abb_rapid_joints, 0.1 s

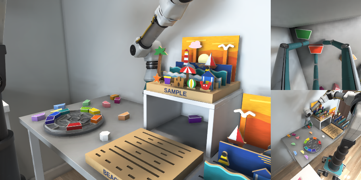R joints 84 39 -120 87 86 -60 -67, 589 -277 23, -4 -5 -100, -47 88 -3, 59, tips 0 -36 199, 31 18 199, -31 18 200. Torso joints 496. Base. Camera -278 -513 346, 91 35 -24, 35 -94 -2
MoveAbsJ [83.7,39.1,-119.6,87.0,85.6,-59.9,-67.2], vmax, fine, tool0;
g_MoveTo 59.4;
Set_thumb [0.0,-35.9,199.4];
Set_index [31.1,17.8,199.4];
Set_middle [-31.5,18.4,199.8];
Set_torso [496.2];
Set_base [0.0,0.0,0.0];

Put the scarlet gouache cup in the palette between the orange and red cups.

MoveAbsJ [83.3,38.9,-119.6,86.7,85.2,-59.5,-67.1], vmax, fine, tool0;
g_MoveTo 59.9;
Set_thumb [0.0,-36.1,199.5];
Set_index [31.4,17.9,199.4];
Set_middle [-31.7,18.6,199.9];
Set_base [0.0,0.1,0.0];
